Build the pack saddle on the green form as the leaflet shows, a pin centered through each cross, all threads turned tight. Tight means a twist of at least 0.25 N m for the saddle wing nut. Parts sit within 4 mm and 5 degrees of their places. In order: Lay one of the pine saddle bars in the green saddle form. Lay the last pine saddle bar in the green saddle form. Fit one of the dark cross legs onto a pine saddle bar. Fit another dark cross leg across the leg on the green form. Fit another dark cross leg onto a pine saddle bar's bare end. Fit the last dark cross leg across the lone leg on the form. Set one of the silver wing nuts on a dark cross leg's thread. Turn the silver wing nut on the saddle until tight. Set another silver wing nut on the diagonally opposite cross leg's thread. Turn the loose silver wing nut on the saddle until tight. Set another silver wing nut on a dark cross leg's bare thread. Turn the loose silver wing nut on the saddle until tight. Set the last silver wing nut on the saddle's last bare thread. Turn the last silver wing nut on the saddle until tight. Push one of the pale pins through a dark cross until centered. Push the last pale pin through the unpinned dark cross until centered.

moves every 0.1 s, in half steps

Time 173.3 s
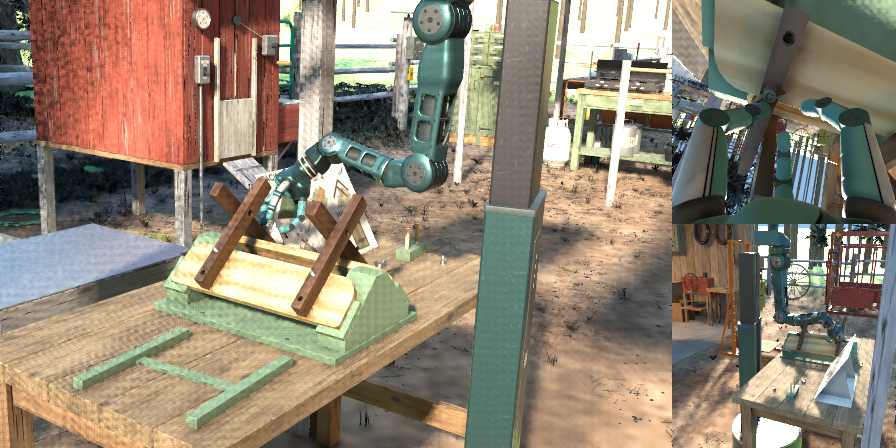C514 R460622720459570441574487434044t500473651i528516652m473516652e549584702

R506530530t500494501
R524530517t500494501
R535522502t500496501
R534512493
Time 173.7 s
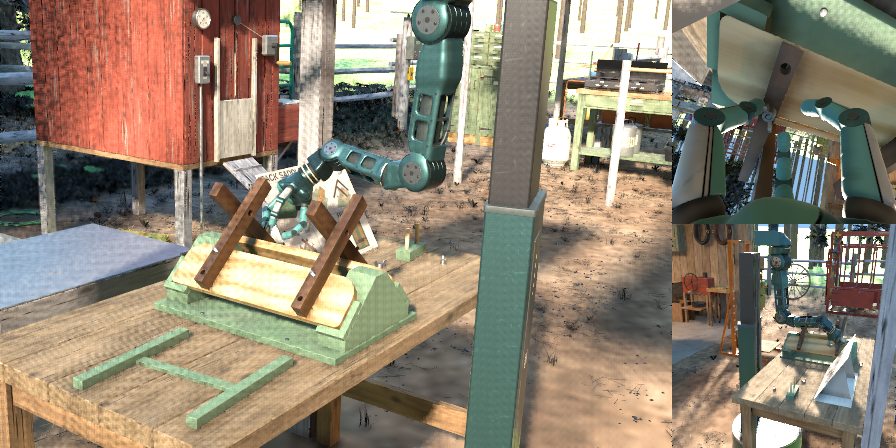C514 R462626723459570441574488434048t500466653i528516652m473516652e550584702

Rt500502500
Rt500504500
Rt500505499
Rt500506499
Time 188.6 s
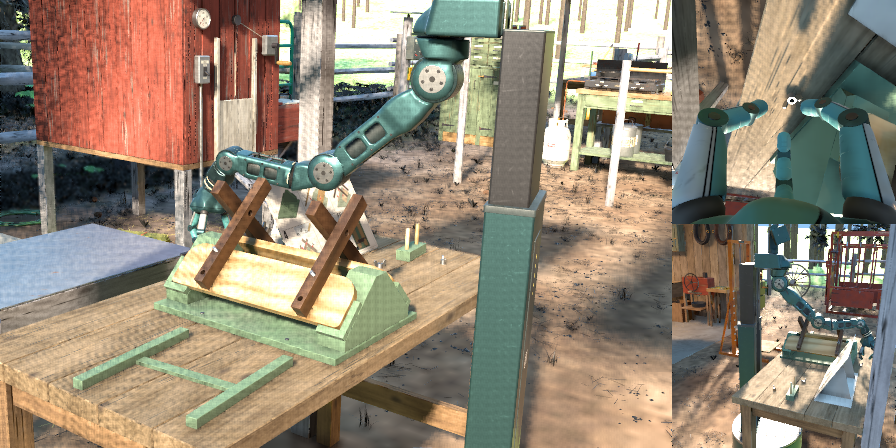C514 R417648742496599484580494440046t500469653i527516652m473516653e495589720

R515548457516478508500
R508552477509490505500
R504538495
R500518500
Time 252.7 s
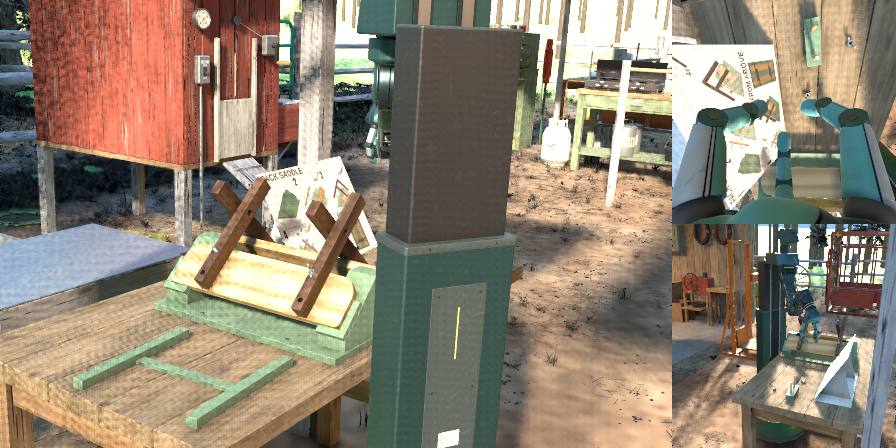C514 R531592797498599513534513407045t500469653i527516652m474515652e534569716

hold
hold
R501530492498498499500 B500500500
R502564482496498499500
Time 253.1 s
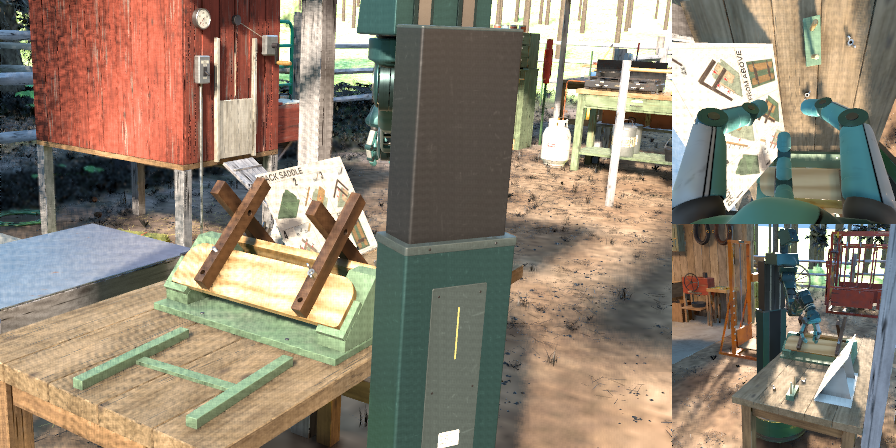C514 R531596796498599512535512407045t500469653i527516652m474515652e534570715

R504600470494496500500
R505616463492496499500
R505630457490494499500
R503630456492494497500
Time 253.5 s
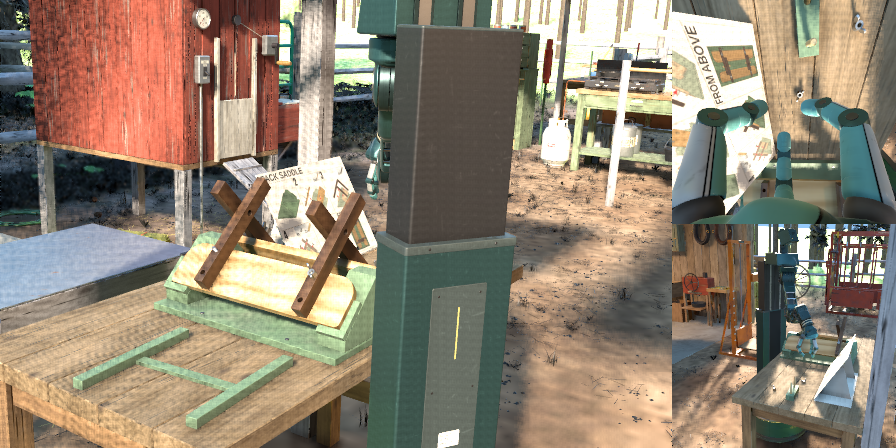C514 R532616789498600507537507407045t500469653i527516652m474515652e534582707

R503632455492494497500
R504630453492496497500
R503622455494496500500
R501612460494496500500
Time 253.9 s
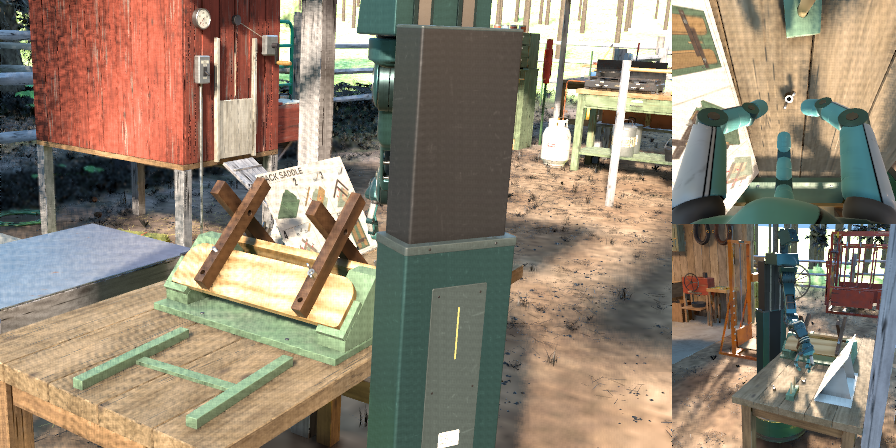C514 R533645779499600501541501409045t500469653i527516652m474515652e533593698

R502590477
R500568489
R499538497
hold
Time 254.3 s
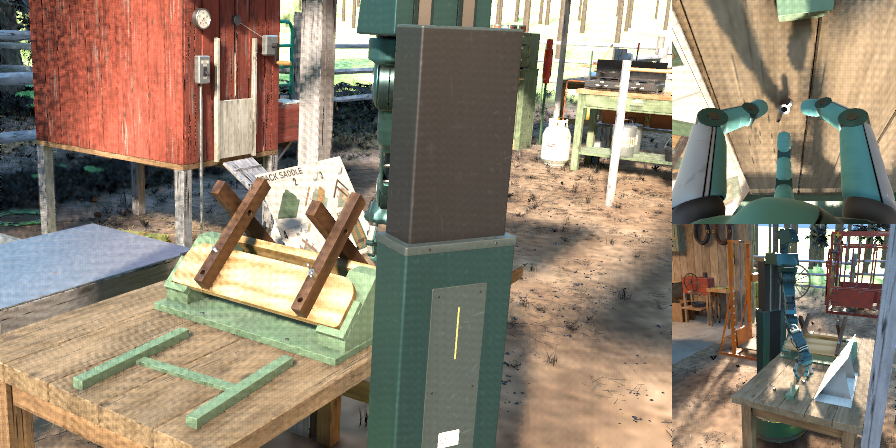C514 R533658777500600500542500409045t500469653i527516652m474515652e533595695

hold
hold
R500500500
R500502500
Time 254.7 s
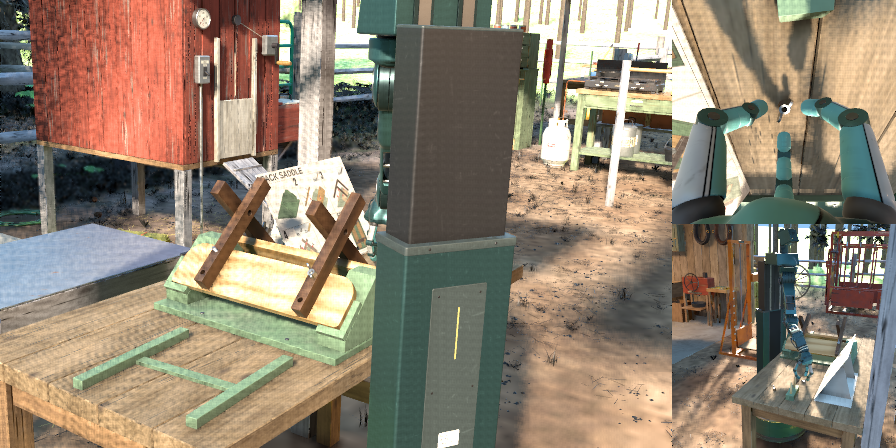C514 R533657777500600500542500409045t500469653i527516652m474515652e533595695

R500512500
R500524500500502500500
R501530498
R501528498
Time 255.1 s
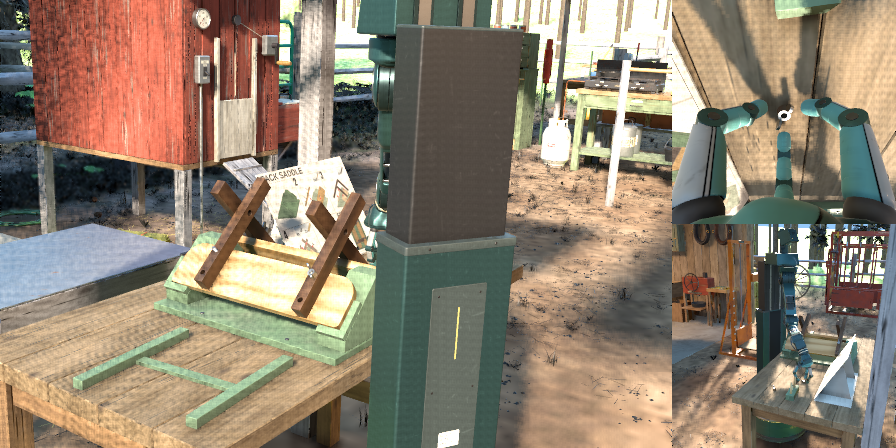C514 R533661777500600500541500409045t500469653i527516652m474515652e533595696

R501518498
hold
hold
Rt500503500i498499500m502499500
Rt500509500i493496500m507496500
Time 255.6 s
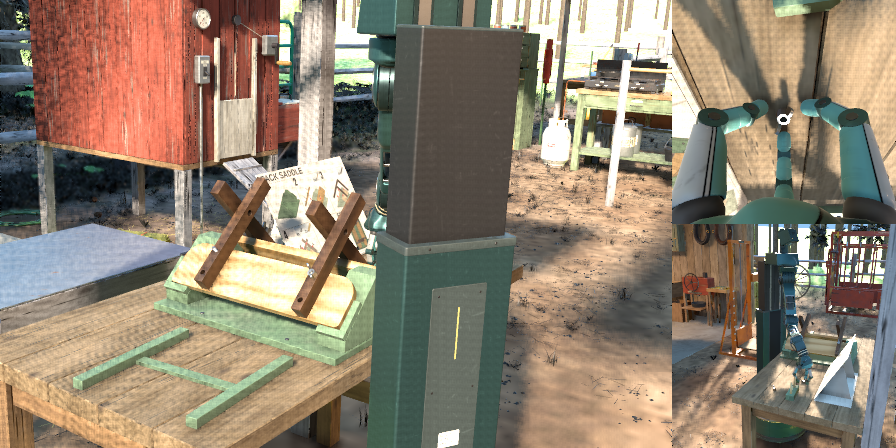C514 R533663776500600500541500409045t500469653i527516652m474515652e533595696

Rt500512500i490494500m510494500
Rt500512500i490494500m510494500
Rt500505500i490494500m509495500
Rt500505500i496497500m504497500
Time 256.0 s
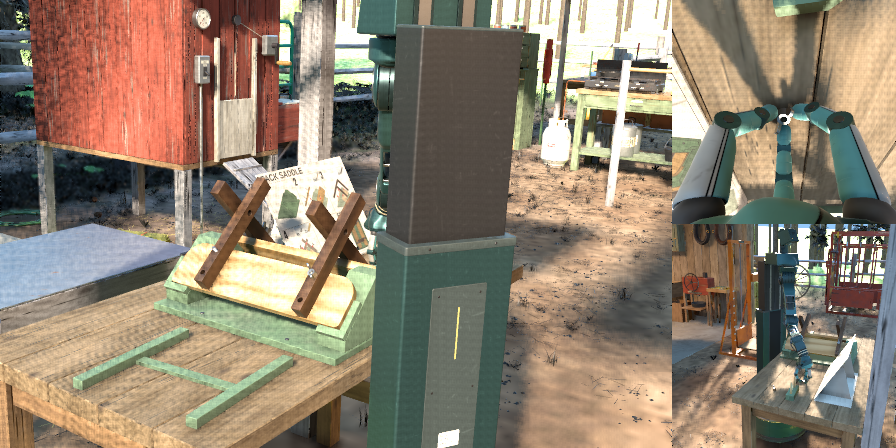C514 R533663776500600500541500409019t500482653i516509653m485509653e533595696

Ri496498500m503498500
Rt500510496i490494494m510494494
Rt500517491i481489487m520489487
Rt500518490i480488486m520488486
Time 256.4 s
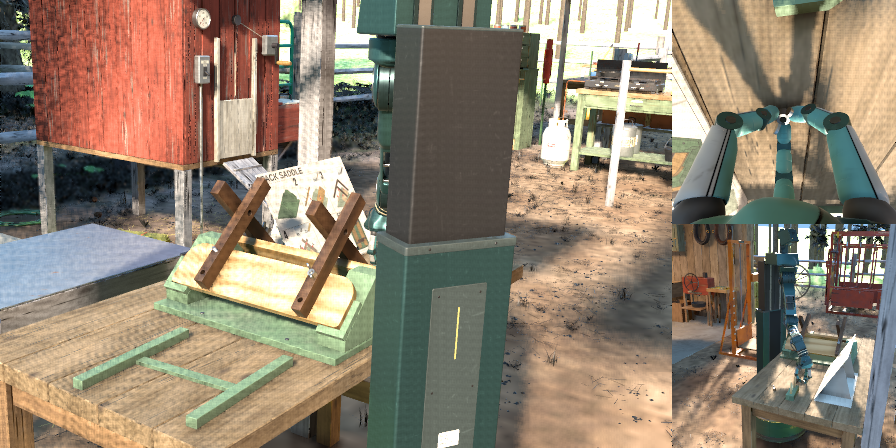C514 R533664776500600500541500409012t500484652i513507651m489506651e533595696

Rt500515492i484491490m516491490
Rm514492491
Rt500515492i483490490m515491491
Rt500511494i489493493m509495495
R500494500e498494499
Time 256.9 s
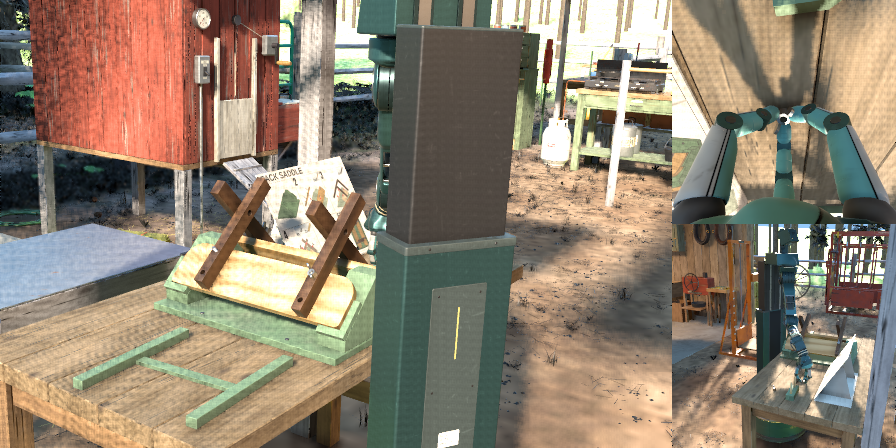C514 R533664776500600500541500409012t500485652i513507651m489506650e533595696

R500480500i489493493e498480499
R499462502t500512494i487492493m510494494e498464499
R499450502t500514493i486491492m512493493e498458499
R500446500i486491492e499460497
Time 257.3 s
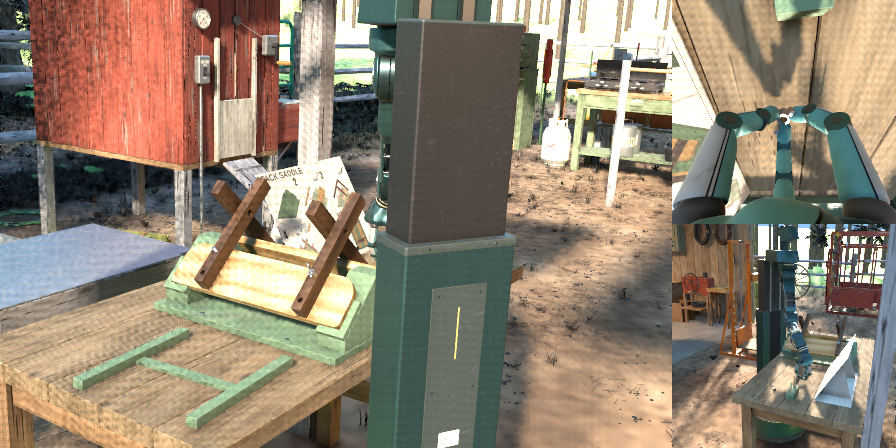C514 R533657776500600500541500409012t500484652i513507651m489506650e533589696

R501452498i486491491e499462497
R500458500i486490492e499460497
R500462500i486490492e500458500
R500460500i486490492e500458500
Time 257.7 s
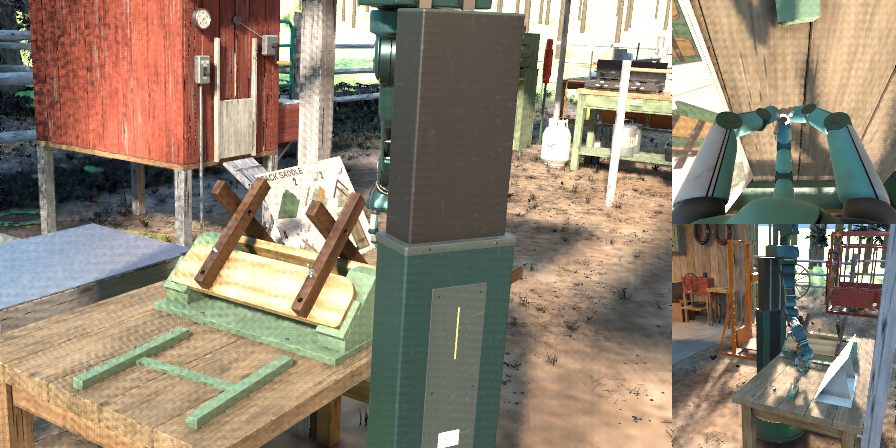C514 R533649776500600500541500409012t500485652i513507651m489506650e533581695

R500458500i486490492e500458500
R500456500i486490492e498458499
R500458500i487490492m511493494e498458499
R500460500i487490492e498458499
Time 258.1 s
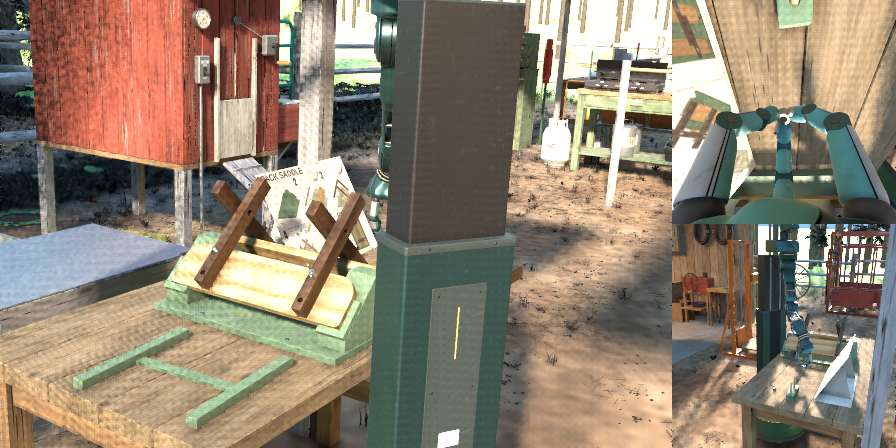C514 R533640776500600500541500409012t500484652i513507651m489506650e533572695

R500462500i487490492m511493494e500458500
R499466502t500513493i487490492m510493494e499456502
R499476502i488490492e499462502
Ri488491492m510494494e500478500
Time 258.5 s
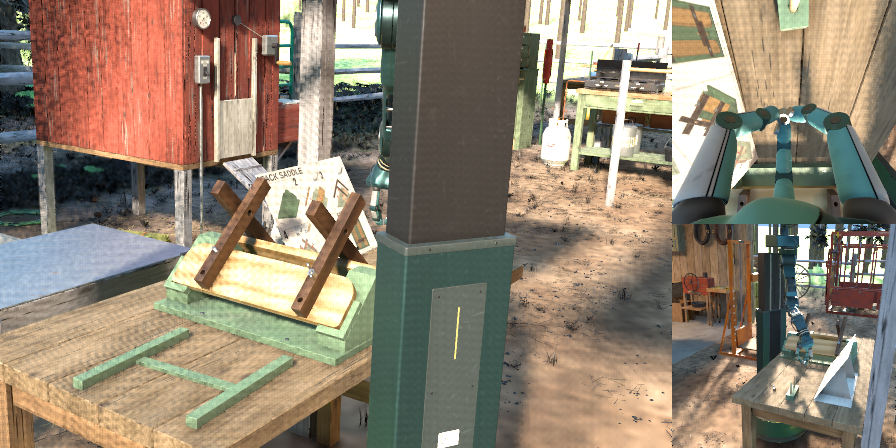C514 R533632777500600500541500409012t500485652i513507651m489506651e533564696

Ri488490492
Ri488490492
Ri488490492m511493494
Rt500514493i488490492m511493494
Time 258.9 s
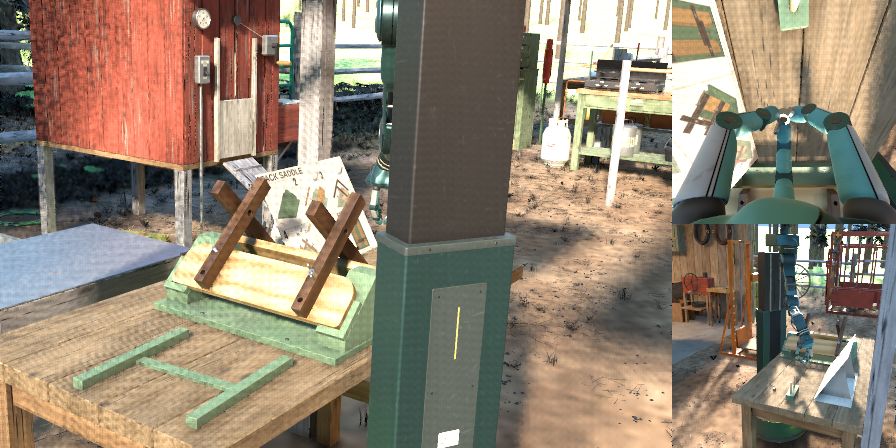C514 R533632776500600500541500409012t500485652i513507651m489506651e533563696

R491494495501498498500i488490492m510493494
R469480485500490494500i488490492
R444462473500480489500i488490492
R419446460500472483500i488490492
